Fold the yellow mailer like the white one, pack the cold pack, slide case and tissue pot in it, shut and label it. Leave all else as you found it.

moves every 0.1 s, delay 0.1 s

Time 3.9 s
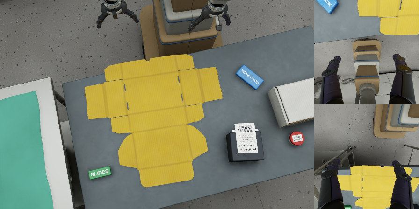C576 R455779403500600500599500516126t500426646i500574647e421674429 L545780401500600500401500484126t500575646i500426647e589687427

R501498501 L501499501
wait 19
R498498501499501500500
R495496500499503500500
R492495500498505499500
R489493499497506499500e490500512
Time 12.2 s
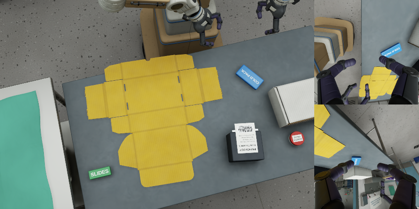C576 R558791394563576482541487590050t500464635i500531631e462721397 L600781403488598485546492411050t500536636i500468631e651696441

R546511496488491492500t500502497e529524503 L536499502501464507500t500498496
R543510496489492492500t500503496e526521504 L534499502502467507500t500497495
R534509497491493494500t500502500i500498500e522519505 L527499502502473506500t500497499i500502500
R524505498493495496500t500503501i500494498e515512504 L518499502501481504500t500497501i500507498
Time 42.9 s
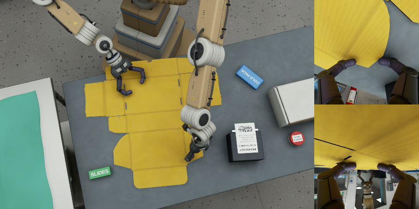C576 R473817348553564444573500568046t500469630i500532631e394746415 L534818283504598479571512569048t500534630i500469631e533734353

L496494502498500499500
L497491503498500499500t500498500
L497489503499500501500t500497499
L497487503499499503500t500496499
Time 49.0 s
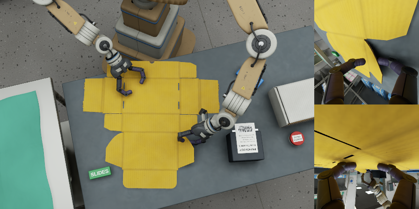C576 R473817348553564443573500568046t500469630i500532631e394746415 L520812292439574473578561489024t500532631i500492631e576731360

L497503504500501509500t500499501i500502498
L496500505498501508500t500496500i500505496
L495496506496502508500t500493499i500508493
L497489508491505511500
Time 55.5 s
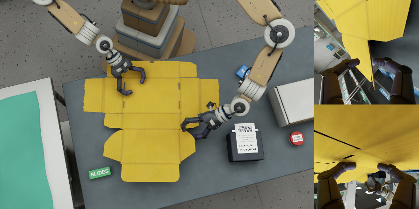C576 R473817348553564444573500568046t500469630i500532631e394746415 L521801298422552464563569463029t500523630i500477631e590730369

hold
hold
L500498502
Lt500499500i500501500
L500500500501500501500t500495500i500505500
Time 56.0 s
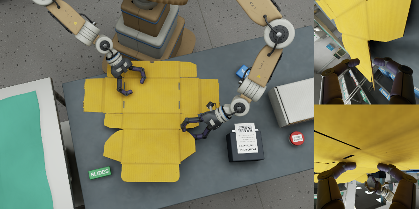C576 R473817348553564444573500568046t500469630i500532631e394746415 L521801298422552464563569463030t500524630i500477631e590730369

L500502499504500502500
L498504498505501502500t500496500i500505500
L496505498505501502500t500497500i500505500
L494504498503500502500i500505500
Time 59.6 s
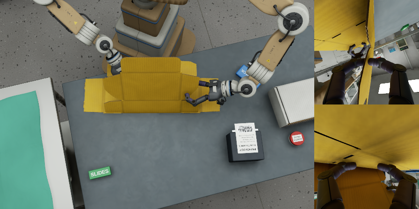C576 R473817348553564444573500569046t500469630i500532630e394746415 L520795338408539501483461410000t500510629i500495630e600724378

L500517519477513497500
L500514514482511497500
L500510510489508497500t500488493i500519486
L499507507494505498500
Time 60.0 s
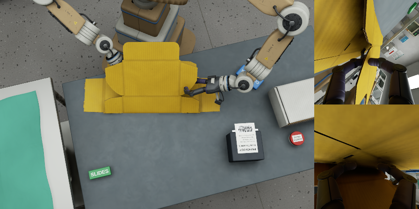C576 R473817348553564444573500569046t500469630i500532630e394746415 L521801345410543504467436431000t500511629i500494632e600725379

L499504504498502498500
L499503503500501498500i500521483
L500502503
hold
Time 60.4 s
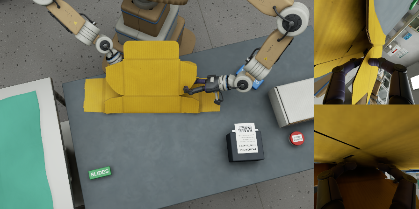C576 R473817348553564444573500569046t500469630i500532630e394746415 L521802345410544504464433435001t500511629i500493632e600725379

hold
L500502503500501499500
hold
Ri500504503 Lt500488494i500521482
hold
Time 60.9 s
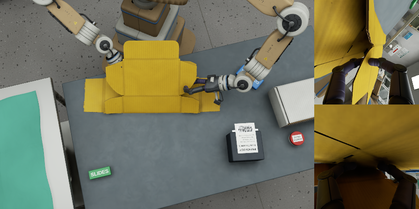C576 R473817348553564444573500569046t500469630i500532630e394746415 L521803346410544505463433436001t500511629i500493632e600725379

hold
L499498499506497500500
L499494495512494500500
L499487487521489501500
L499482479529484502500
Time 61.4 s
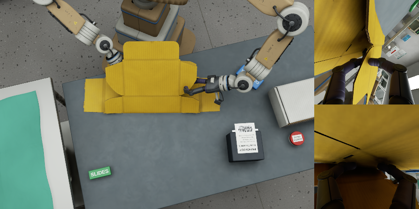C576 R473817348553564444573500569046t500469630i500532630e394746415 L521801345410543504467438429001t500511629i500494632e600725379

L498481471535481503500
L498483466538480503500
L499489462538482502500
L499495461537486502500
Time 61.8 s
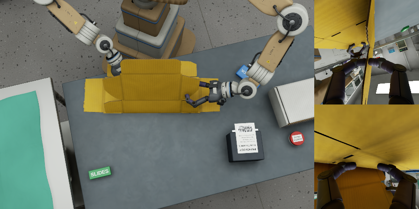C576 R473817348553564444573500569046t500469630i500532630e394746415 L520793334407538501490476403000t500511629i500495630e599725377

L500499465533489501500
L500501473527491501500
L500502485516494501500
L500501496
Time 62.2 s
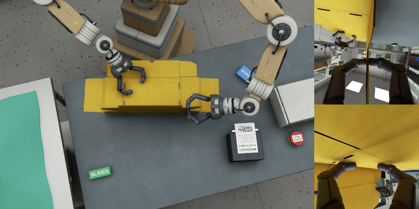C576 R473817348553564444573500569046t500469630i500532631e394746415 L520791319406535502506522403000t500510629i500496629e592730370

hold
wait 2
Lt500494498i500510494
Lt500500501i500501500
Lt500502500i500498500
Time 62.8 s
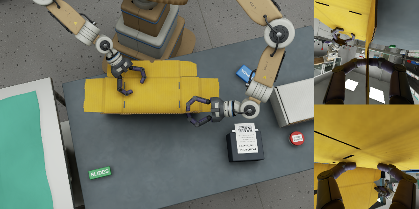C576 R473817348553564444573500569046t500469630i500532631e394746415 L520791318406534502507526404000t500510629i500496629e591731370

Lt500505500i500496500
Lt500510500i500487500
Rt500498502 Lt500522500i500474500
Lt500520503i500477501
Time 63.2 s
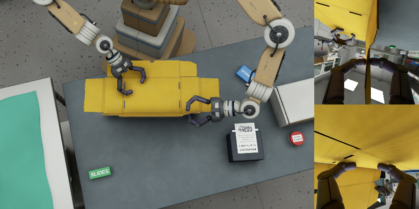C576 R473817348553564444573500569046t500469630i500532631e394746415 L520792318406534502507527404013t500518630i500488630e591731370

Lt500511500
Lt500502500
hold
hold
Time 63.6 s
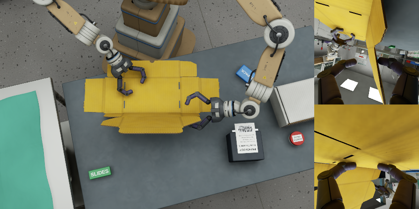C576 R473817348553564444573500569046t500469630i500532631e394746415 L520792318406534502508527404047t500533631i500469630e591731370

L500498501t500499499
L505498501
L513497501
L520495501
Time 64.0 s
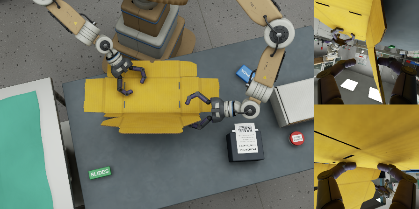C576 R473817348553564444573500569046t500469630i500532631e394746415 L521791318406534502508527404047t500532630i500469630e591731370

L526491500
L528487500
Ri500503503 L526485501
L519487501
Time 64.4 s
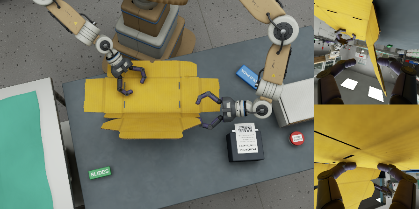C576 R473817348553564444573500569046t500469630i500532631e394746415 L532788318406534502508527404046t500532630i500469630e594729372

hold
hold
hold
hold
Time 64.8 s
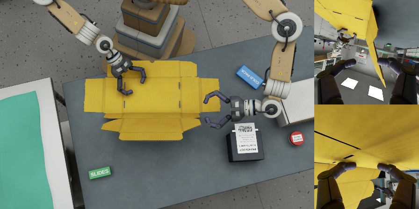C576 R473817348553563444573500569046t500469630i500532631e394746415 L537786317406534502508527404046t500532630i500469630e595728373

hold
L499498501
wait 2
L499499501
hold
L499498502500500499500
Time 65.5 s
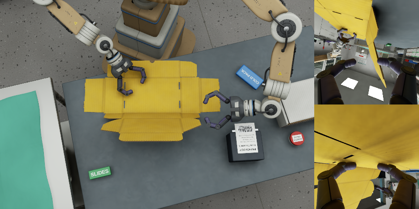C576 R473817348553563444573500569046t500469630i500532631e394746415 L537786317406534502508527404046t500532630i500469630e595728373

R496504505 L498498504503497495500
R494498507 L496499507507493489500
R491490510500499503500i500502501e491488498 L493500512511488483500
R489482513499498504500t500502499i500496498e487482498 L490501517513485478500
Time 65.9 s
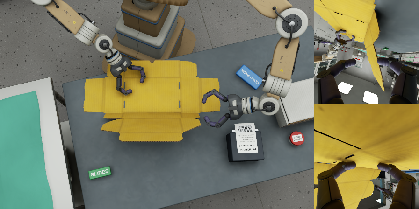C576 R472817350552565445573500569049t500467632i500533633e393745415 L536786318410544498518533407046t500532630i500469630e597723375

R487480516498497505500t500505498i500490496e484481499 L488503520514484476500
R484482518497496508500t500508497i500487495 L485504519514483475500
R481485520497494511500t500506497i500490496 L478505517512483477500
R480489521497493514500t500496500i500506501 L470505514509484480500
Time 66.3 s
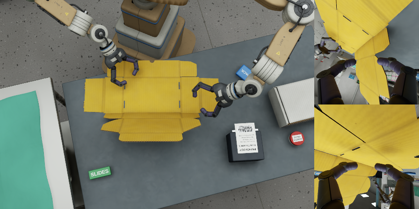C576 R466809356549568445568510572034t500473630i500524629e385737415 L530789326432573490552538424046t500532630i500469631e603717381

R480493522496491517500 L460506512507485483500
R480496522495490520500 L452507510505486486500
R480499522496488521500 L446508510504487488500
R481500521497487522500e509475492 L444509510504487489500e436488456
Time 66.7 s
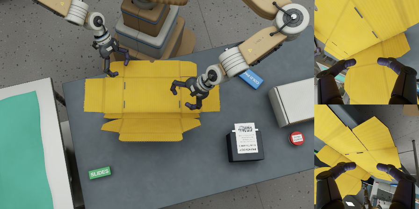C576 R456807366536576446549533580046t500468630i500531630e381726414 L510794331456589485577528443046t500532630i500469631e586712364

R482499521498487522500 L444509510503487489500e426488461
R482499521498487522500 L444508509502487489500e418491469
R481500522499486522500 L443509510501487489500
R482500521500486521500 L444509510501487489500
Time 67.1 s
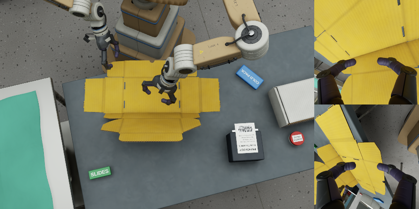C576 R447807375521584449519547586047t500468630i500531630e387716411 L486798333475595481590516460046t500532630i500469631e552709351

R483500521501486521500 L445508510501487489500
R483500520501487520500 L447508510500488490500
R486500516501490516500 L457506510500490492500
R490499511501493512500 L470504507500493494500
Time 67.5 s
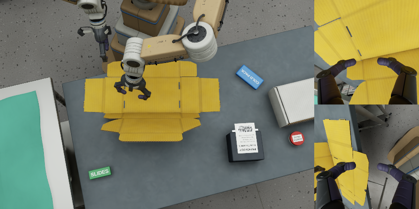C576 R439808383506588452490548587047t500468630i500531630e395710409 L465802337493598480597503477046t500532630i500469631e518711354

R496499506501496507500 L485502504
L495500502499499500500
hold
hold
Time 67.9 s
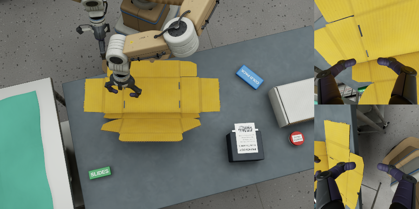C576 R438808384503588453484547587047t500468630i500531630e397709408 L461803338496598480598500480046t500532630i500469631e512712357

hold
hold
L502498501
hold
hold
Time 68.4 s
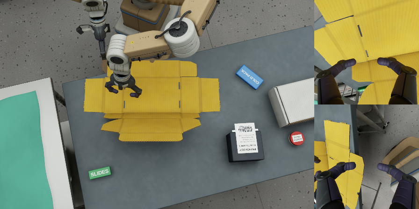C576 R438808384503588453484547587047t500468630i500531630e397709408 L461803338495598479598500480046t500532630i500469631e512712356

hold
B499503505
L501499501 B496510519
B492520537
